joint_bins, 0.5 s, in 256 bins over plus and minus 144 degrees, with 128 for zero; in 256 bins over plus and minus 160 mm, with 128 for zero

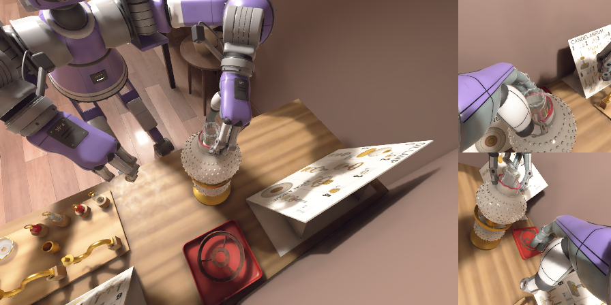R joints 136 50 -73 116 -94 81 -140, 500 -107 283, 0 0 -100, 88 48 0, 60, tips 15 9 124, 24 84 126, 6 84 126, -10 41 66. L joints 133 50 -77 100 97 -60 38, 569 85 290, -8 -42 -91, -92 37 -9, 50, tips 15 -14 124, 24 -79 125, 6 -79 125, -11 -43 55. Torso joints 309. Camera 778 -81 672, -36 38 -85, 65 76 7

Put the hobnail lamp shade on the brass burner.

128 128 128 128 128 128 128 159 128 128 128 128 128 128 128 128 128 128 128 128 126 129 128 129 127 129 128 93 128 128 128 128 128 128 128 128 128 128 128 128 128
